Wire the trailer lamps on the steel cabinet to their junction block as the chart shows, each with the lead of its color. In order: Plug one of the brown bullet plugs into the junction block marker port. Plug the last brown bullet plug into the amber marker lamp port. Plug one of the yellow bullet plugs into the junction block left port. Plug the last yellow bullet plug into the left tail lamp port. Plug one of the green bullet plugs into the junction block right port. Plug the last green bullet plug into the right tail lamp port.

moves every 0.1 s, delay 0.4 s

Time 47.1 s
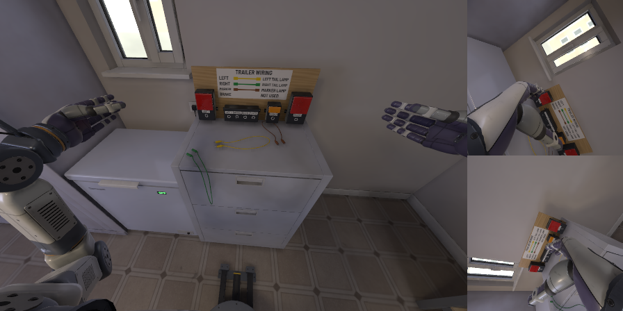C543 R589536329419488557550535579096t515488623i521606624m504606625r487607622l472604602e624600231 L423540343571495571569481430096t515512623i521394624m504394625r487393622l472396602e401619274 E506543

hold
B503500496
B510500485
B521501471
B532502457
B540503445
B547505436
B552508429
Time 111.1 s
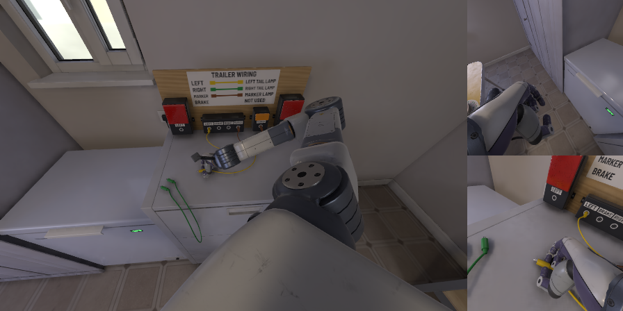C545 R463636358464593488467500594001t518536604i519559605m507543570r490541562l479540556e566562353 L360591224514592537599486497010t517471607i517435608m507456574r490460566l479461560e401558126 E447546

Ri500496498m500500497l500501498
Rt500507498i500493498
Rm500501498r499501498l500501498
Ri501494498
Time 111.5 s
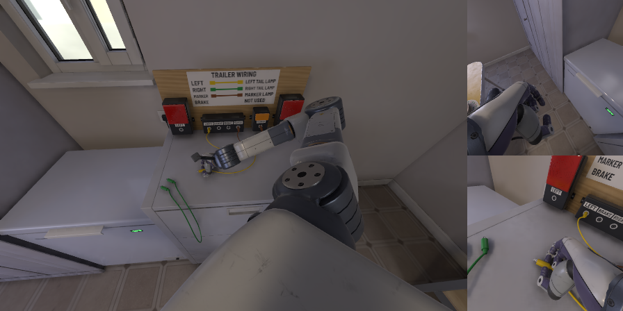C545 R463636358464593488467500594000t518536604i519559606m507544566r490540559l479540553e566562353 L360591224514592537599486497010t517471607i517435608m507456574r490460566l479461560e401558126 E447546

Rm500501499r500501499
hold
hold
R499495501
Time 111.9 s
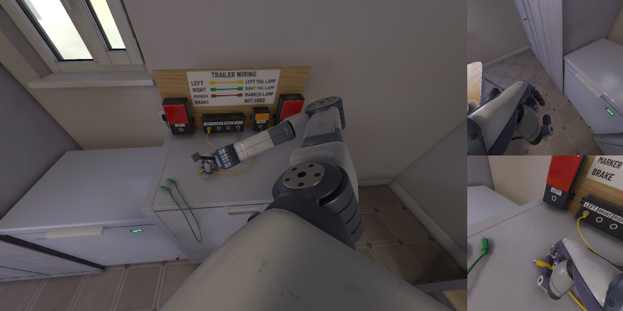C545 R463635358464593488467499594000t518536605i518559606m507545563r490542556l478542551e566562353 L360591224514592537599486497010t517471607i517435608m507456574r490460566l479461560e401558126 E447546

R498488502499502500500
R495483504498508499500t501505498r499501500
R493482505497516499500t501502499i501497499
R489482507495523499500e477505510
R486483511493528499500m500500501l500500501
R482486515493530500500t500504498
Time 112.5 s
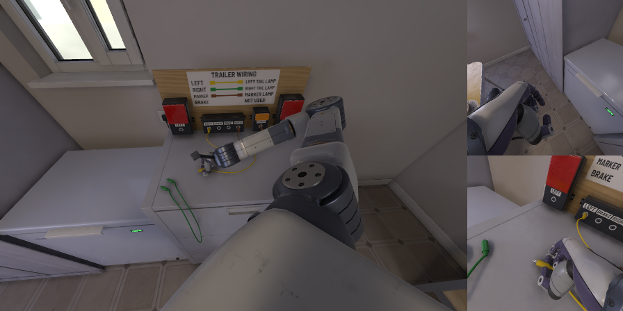C545 R463633359464593488470500595000t518536605i518559607m507545563r490542556l478542551e565561353 L360591224514592537599486497010t517471607i517435608m507456574r490460566l479461560e401558126 E447546

R479488517493530500500t500505498i500496498
R477490519493531501500t500506498i500495497m500500499
R476492520494531502500i501494497
R476495521494530502500t501507497i501493497l501500500
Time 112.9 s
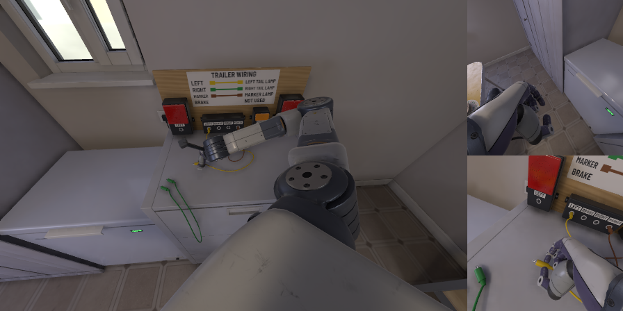C545 R459626362462592492497507600001t518536605i519559607m507545563r490543556l478542551e558563356 L360591224514592537599486497010t517471607i517435608m507456574r490460566l479461560e401558126 E447546

R475495522494530503500
R474497523494531504500
R475500524495531505500t502508496i502493496
R476501524496531505500
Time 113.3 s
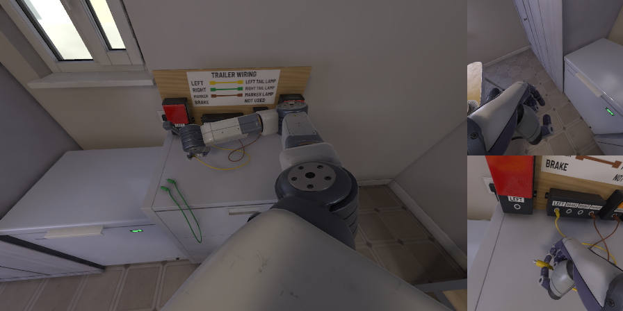C545 R450622370459591500539517590001t517536605i518559607m507545563r489543556l478542551e541568360 L360591224514592537599486497010t517471607i517435608m507456574r490460566l479461560e401558126 E447546

R478502523497530505500
R480503521497530506500
R483505520498529507500
R487504517499526506500
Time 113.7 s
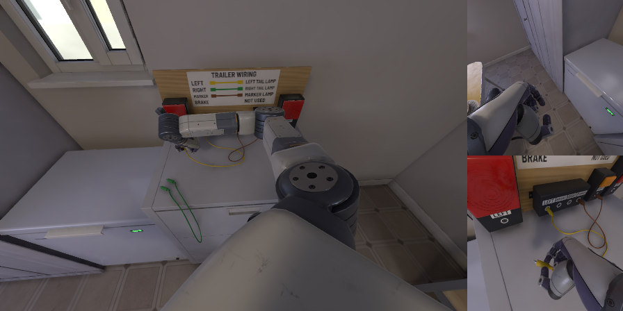C545 R440621379457589511572527564000t517536606i518558607m507545562r489543556l478542551e524572360 L360591224514592537599486497010t517471607i517435608m507456574r490460566l479461560e401558126 E447546

R491504513499521505500
R494503510500513503500
R496504508500507502500
R498503506t501505498i500495498
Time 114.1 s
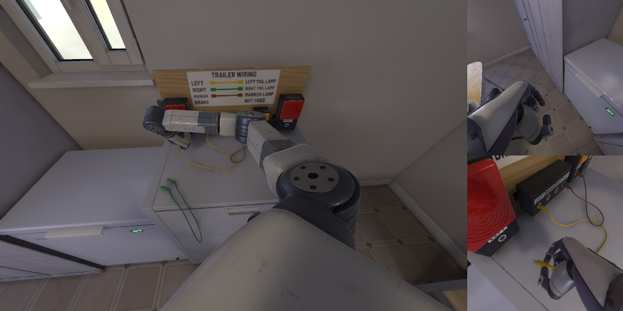C545 R431622389457587525589536527000t518536606i520558607m507545562r489543556l478542551e509575358 L360591224514592537599486497010t517471607i517435608m507456574r490460566l479461560e401558126 E447546

R499502505t500503499i499497499
R500501503t501503499m500500501
hold
Rr500500501
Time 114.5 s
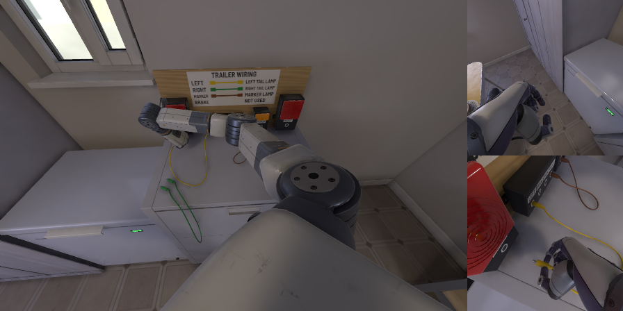C545 R428624394459585534591541507000t518536606i520558607m507545562r489543556l478542551e502576355 L360591224514592537599486497010t517471607i517435608m507456574r490460566l479461560e401558126 E447546

hold
hold
R500500508500501500500
R499500517
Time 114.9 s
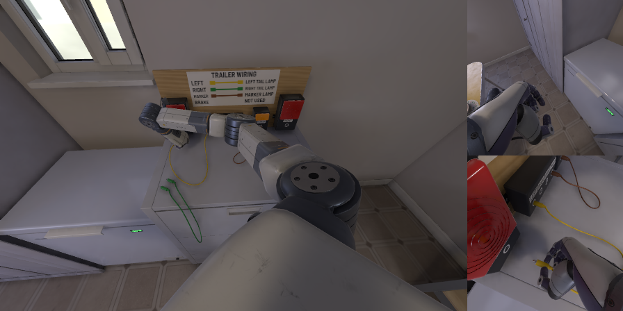C545 R428624395459585534591541507001t518536606i518559608m507545563r489543556l478542551e502576355 L360591224514592537599486497010t517471607i517435608m507456574r490460566l479461560e401558126 E447546

R498500525500501500500
R497500527500501500500
R498499524
R499499518500501499500t500504498i501496497
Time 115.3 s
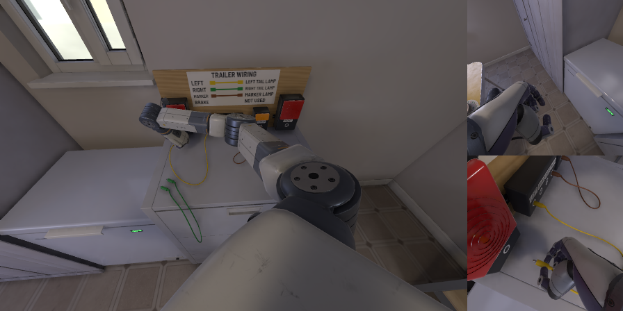C545 R428624396459585534591541507001t518536606i518559608m507545563r490543557l478542551e502575355 L360591224514592537599486497010t517471607i517435608m507456574r490460566l479461560e401558126 E447546

R499499513i501496498r500500499
R499500509500500500500
R499500506m500500501
R500500506t501503499l500499501
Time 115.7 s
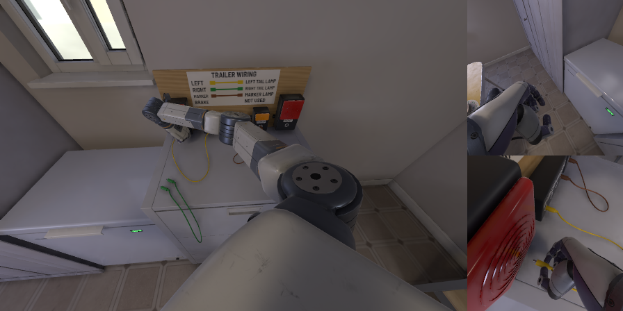C545 R427624407460585534591541505001t518536606i518559608m507545563r490543557l478542551e496572354 L360591224514592537599486497010t517471607i517435608m507456574r490460566l479461560e401558126 E447546

R500500505
R500500504
Rt501504499
Rt501505498m500500499l501501500
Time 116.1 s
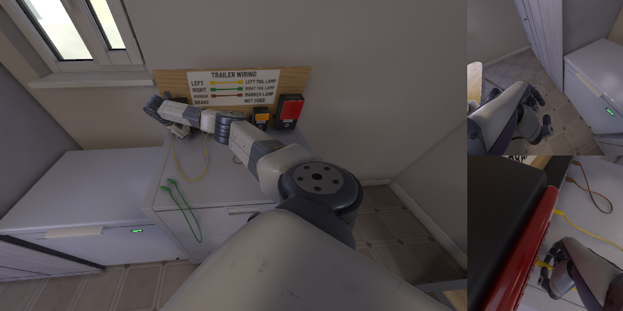C545 R427624411460585534591540505001t518536606i519559607m507545564r490543557l478542551e494572353 L360591224514592537599486497010t517471607i517435608m507456574r490460566l479461560e401558126 E447546

Rt501506498i501495497l501501499
Rt501506497i501494496
Rt501507497i501493496l500500499
R500500502500501500500t502513493i502488493l500500501
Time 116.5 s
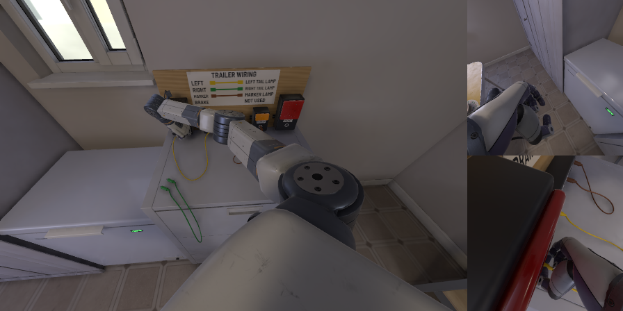C545 R427624412460585534591540505001t518536606i519559607m506545564r490543557l478541552e493571353 L360591224514592537599486497010t517471607i517435608m507456574r490460566l479461560e401558126 E447546

R500501504500503500500t503520488i504482488
R500501505500504500500t503521487i504481487l501500500
R500501506500504500500l500500499
R500501508500504500500
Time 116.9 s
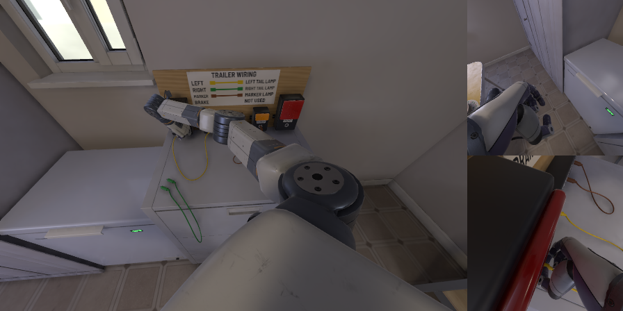C545 R427624412460585534591540505000t518536606i518559607m507545563r490543556l478542551e493571353 L360591224514592537599486497010t517471607i517435608m507456574r490460566l479461560e401558126 E447546

R500501509500504500500i504480486
R501501510500503500500m500500499
R501500512500502500500
R501500514
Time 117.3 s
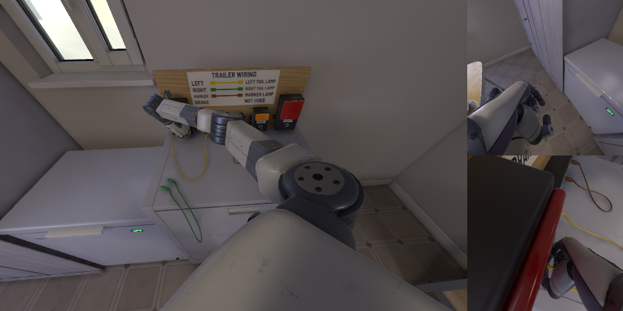C545 R426624413462585536591540501000t517537606i519559608m507545563r490543556l478542551e490570352 L360591224514592537599486497010t517471607i517435608m507456574r490460566l479461560e401558127 E447546

R502501515500498500500
R503501515501495500500
R504501514501493501500
R503501508
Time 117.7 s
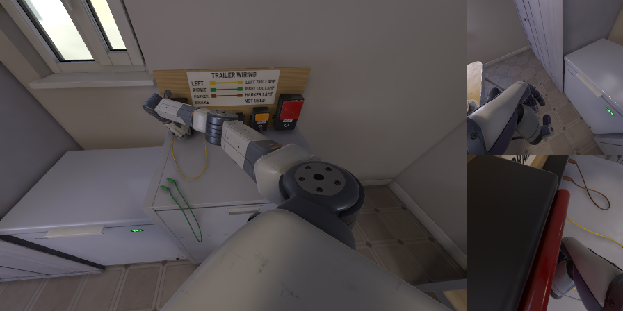C545 R426624415463585537591540497000t515538605i518559608m507545563r490543556l478542551e487570352 L360591224514592537599486497010t517471607i517435608m507456574r490460566l479461560e401558127 E447546

R503502502500499500500
R502502499500502499500
R501501497
R501501497
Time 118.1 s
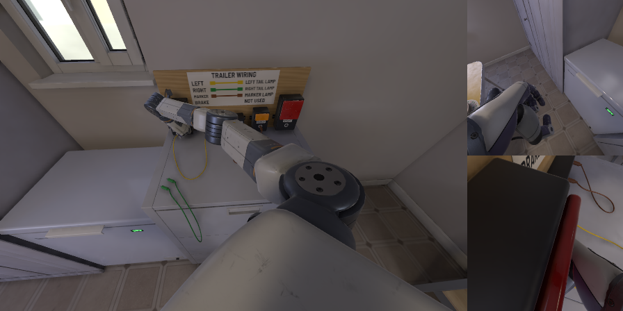C545 R426624416460585535591541504000t514538605i518559608m507545562r490543556l478542551e489570353 L360591224514592537599486497010t517471607i517435608m507456574r490460566l479461560e401558127 E447546

hold
hold
R500499499
hold
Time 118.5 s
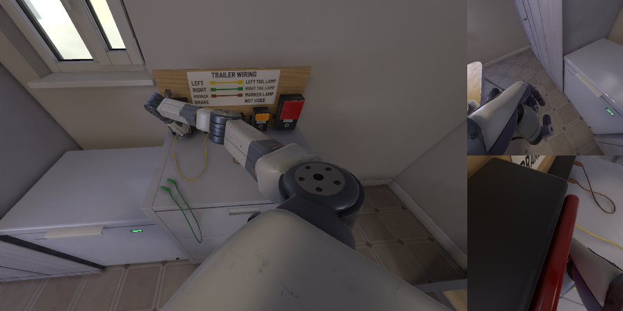C546 R427624414462585536591540503000t515538606i519559608m507545562r490543556l478542551e490570352 L360591224514592537599486497010t517471607i517435608m507456574r490460566l479461560e401558126 E447546

hold
hold
hold
hold
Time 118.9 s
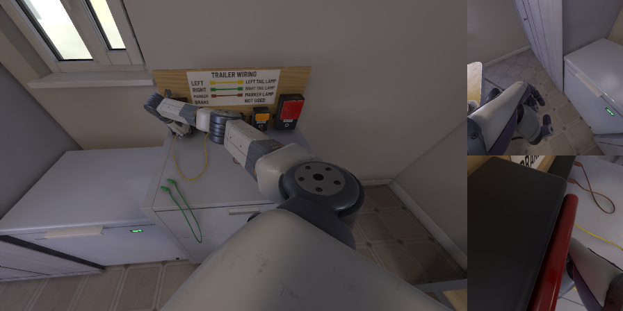C545 R427624414462585535592540503000t516538606i519559608m507545562r490543556l478542551e490570352 L360591224514592537599486497010t517471607i517435608m507456574r490460566l479461560e401558126 E447546

hold
Rt504520486i504481487
Rt504519487
Rt502510495i502490495
R500500499t501500500i501500500
Rt500497500i500502500
R500500500t500495501i499504499
Rt501493501i499505500m500499503r500499502l501499502
Ri499505500m500499506r500497504l500499503
Ri499502500m500500507r500498506l501498506
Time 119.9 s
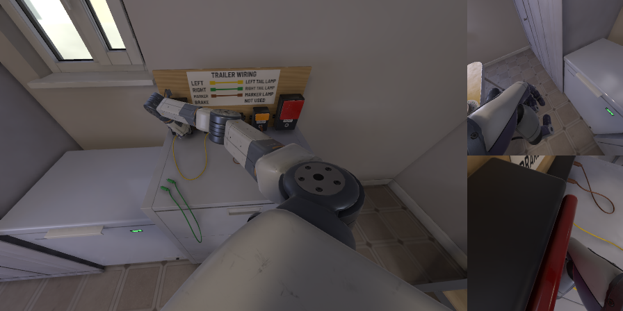C545 R427624415462585536592540502001t515536606i519560608m507545562r490543556l478542551e490570352 L360591224514592537599486497010t517471607i517435608m507456574r490460566l479461560e401558126 E447546

Rt501499500m500500506r500499504
R501496496m500500506l500500503
R502489490r500500502l500500502
R503484481500495499500r500500502
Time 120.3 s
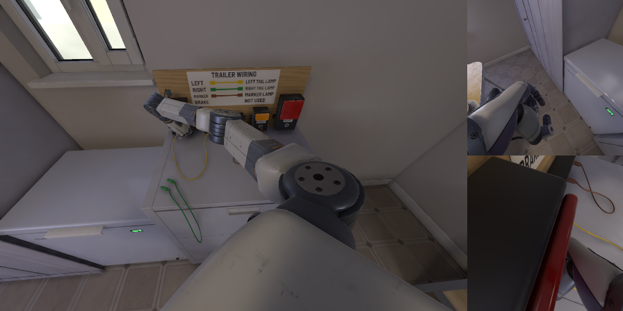C545 R427624414462585535592540502009t516530607i518565608m507544567r490541559l478541553e490570352 L360591224514592537599486497010t517471607i517435608m507456574r490460566l479461560e401558126 E447546

R505481471500488496500r500500502
R508484460501481493500r500500502l501500501
R510487450502477491500r500500502l501500501
R511492446502477491500e528496509
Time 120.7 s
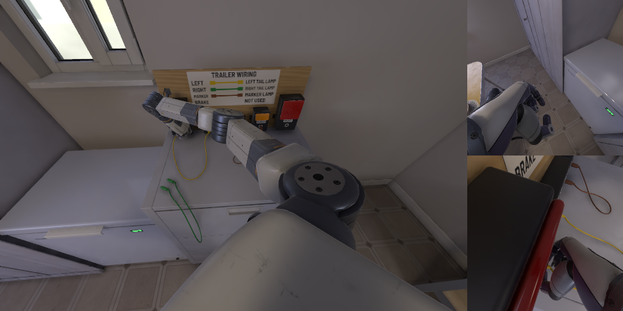C545 R427620410461585535592540504010t517530607i517565608m507544574r490540564l478540558e494570354 L360591224514592537599486497010t517471607i517435608m507456574r490460566l479461560e401558126 E447546

R510495445502478492500e522488508
R510500445503479493500e517484507
R510503444503479493500e513482506
R511506443504478493500e506482504
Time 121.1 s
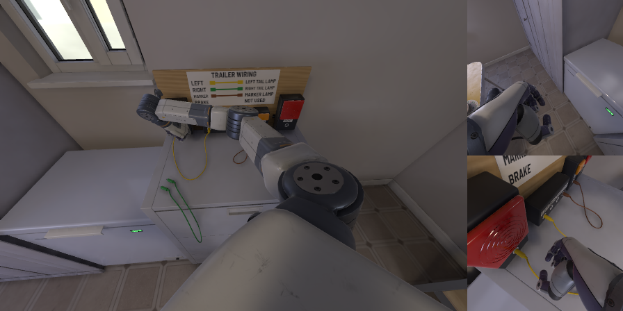C545 R431615391462589526590530532010t517530607i517565608m507544574r490540566l479539559e506569358 L360591224514592537599486497010t517471607i517435608m507456574r490460566l479461560e401558126 E447546

R510508445504478493500e498480502
R510512445505476493500e495483501
R509515446506475493500e488486499
R507516454507475494500e485492497
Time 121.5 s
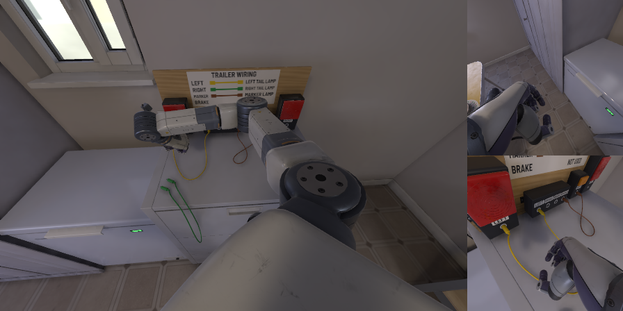C545 R435615369463591520579519559010t517530607i517565608m507544574r490540566l479539559e512563361 L360591224514592537599486497010t517471607i517435608m507456574r490460566l479461560e401558126 E447546

R504516467507477495500e489497498
R502515480505483497500
R501513489502490498500
R500509495501496499500
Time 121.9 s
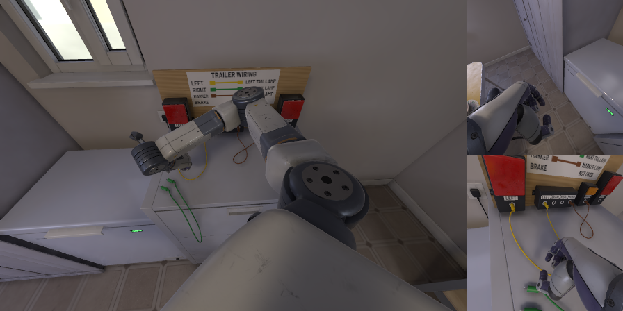C545 R439621347466592516555506583010t517530607i517565608m507544574r490540566l479539559e508557361 L360591224514592537599486497010t517471607i517435608m507456574r490460566l479461560e401558126 E447546

R499505498
R499503499
hold
hold
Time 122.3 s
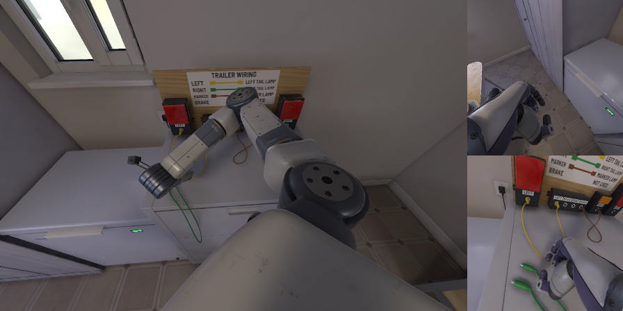C545 R440626341466593515540500591010t517530607i517565608m507544574r490540566l479539559e505559360 L360591224514592537599486497010t517471607i517435608m507456574r490460566l479461560e401558126 E447546

R499501501499500501500
R489504505494500503500
R480508508490501505500
R482513509489501505500
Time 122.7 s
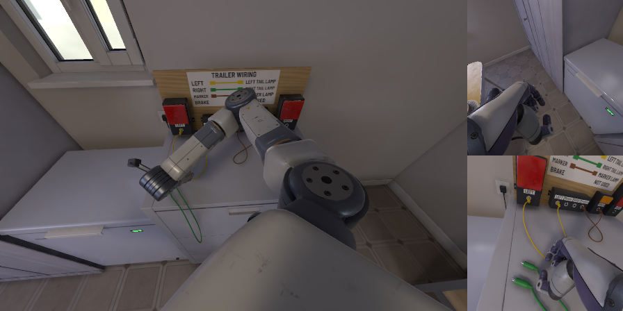C545 R439627341466593515540500592010t517530607i517565608m507544574r490540566l479539559e505559360 L360591224514592537599486497010t517471607i517435608m507456574r490460566l479461560e401558126 E447546

R490516508490501504500
R498514507494501503500
R502509505499501501500
R503505504505500498500
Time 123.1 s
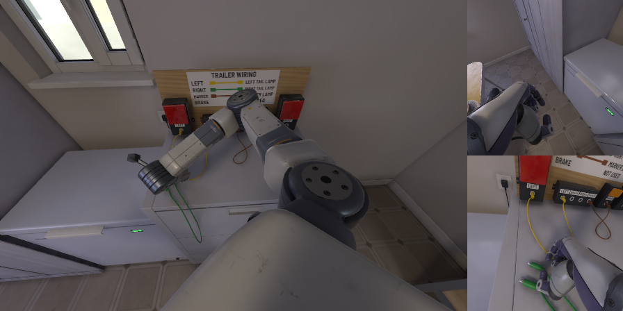C545 R434629343462592507541510591010t517530607i517565608m507544574r490540566l479539559e506560360 L360591224514592537599486497010t517471607i517435608m507456574r490460566l479461560e401558126 E447546

R502503504510500496500
R501504503511500495500
R500505502510500495500
hold
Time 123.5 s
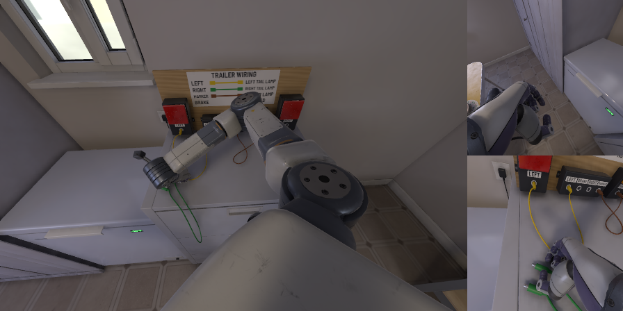C545 R433634345460591502542516589010t517530607i517565608m507544574r490540566l479539559e509562360 L360591224514592537599486497010t517471607i517435608m507456574r490460566l479461560e401558126 E447546

hold
R501503501
Rt500499500
hold
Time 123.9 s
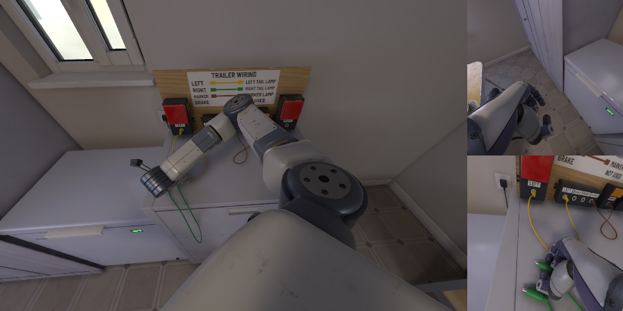C545 R434636347465593515542501591009t517530606i518565607m507544574r490540566l479539559e504563359 L360591224514592537599486497010t517471607i517435608m507456574r490460566l479461560e401558126 E447546

hold
hold
R501501500t500500501i500500501
R502500500
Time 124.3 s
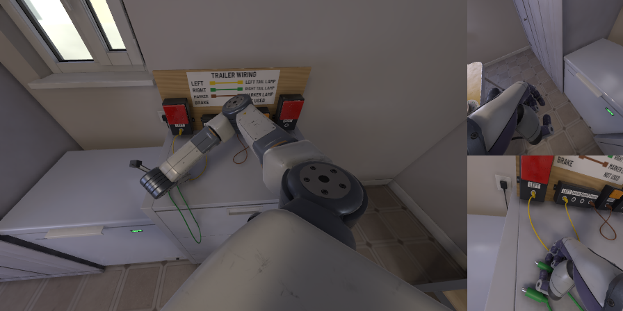C545 R434636347466593515542500591010t518529606i518565607m507544574r490540566l479539559e503563359 L360591224514592537599486497010t517471607i517435608m507456574r490460566l479461560e401558126 E447546

R503501499
R503503499
hold
Rt499500500
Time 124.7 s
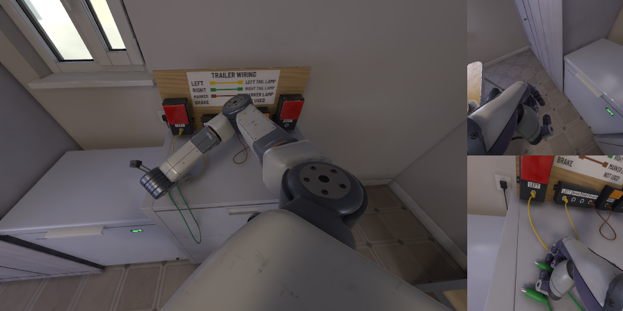C545 R434635347466593515542500591010t518529606i518564608m507544574r490540566l479539559e503563359 L360591224514592537599486497010t517471607i517435608m507456574r490460566l479461560e401558126 E447546

hold
hold
Rt499505500i500495500
hold
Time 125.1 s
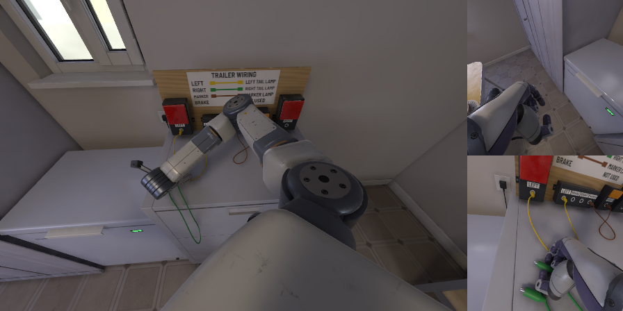C545 R435636347466593516542500591010t518529607i518564608m507544574r490540566l479539559e503563359 L360591224514592537599486497010t517471607i517435608m507456574r490460566l479461560e401558126 E447546

hold
Ri501495500
hold
Rt499499499i500499499
Rt500502498i500497498m500500499r500500498l500500499
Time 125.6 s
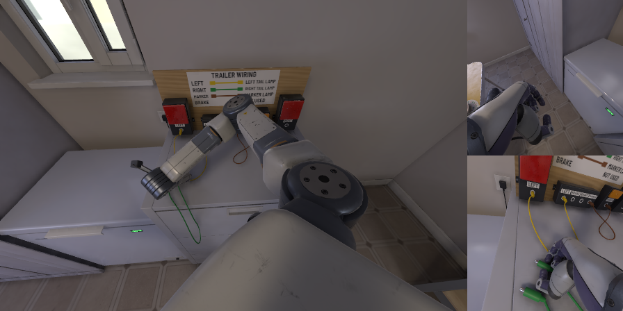C545 R435636347466593516542500591005t518532606i518561608m507544574r490540566l479539559e503563359 L360591224514592537599486497010t517471607i517435608m507456574r490460566l479461560e401558126 E447546

Rt500506497i501494497m500500497r500500497l500500497
Rt500507497i501493497
Rt500507497i501492497m500500497r500500497
Rm500500497r500500497l501501498
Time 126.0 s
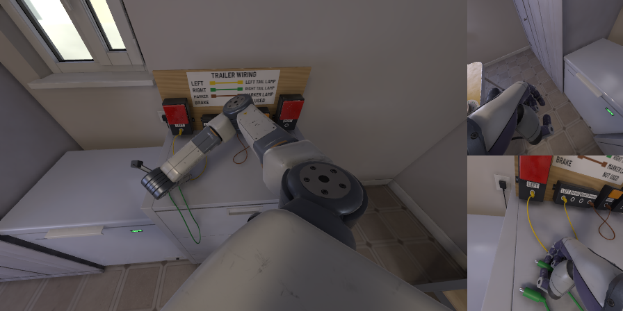C545 R435636347466593515542500591003t518533606i519558607m507544574r490540566l479539559e503563359 L360591224514592537599486497010t517471607i517435608m507456574r490460566l479461560e401558126 E447546

Rt501507497m500500497l501501498
Rm500500497r500500497l501501498
R500501500m500500497l500500498
R501496501m500500497r500501497l500500498
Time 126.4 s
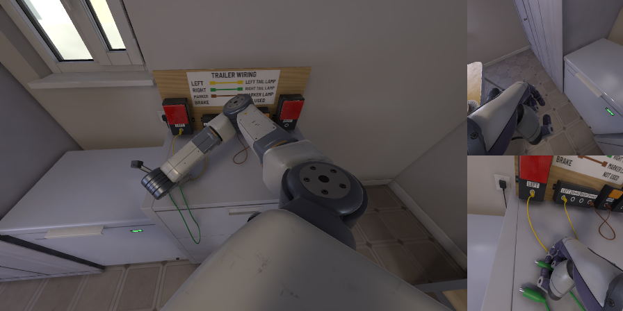C545 R435636347466593516542500591001t518534605i519557607m507544571r490540563l479540556e503563359 L360591224514592537599486497010t517471607i517435608m507456574r490460566l479461560e401558126 E447546

R503489503500501500500
R509481508501507500500t500506498i501494497m500500497r500501498l500501498
R518477515502513499500t500503499i501496498m500501498r500501498
R527478524502519498500t500502499i501497498r500501499e513483505
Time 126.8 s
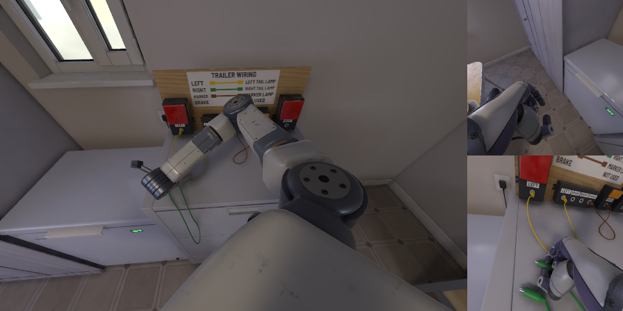C545 R435636347466593516542500591001t518535605i519557607m507544567r490540559l479541554e503563359 L360591224514592537599486497010t517471607i517435608m507456574r490460566l479461560e401558126 E447546

R534481530502521498500i501496498r500501500e518477506
R537485534502521498500t501504498i501495498e521474506
R538489535502519498500t501505497i501494497r499501500e525482505
R539492536502518498500t501506497e529490503
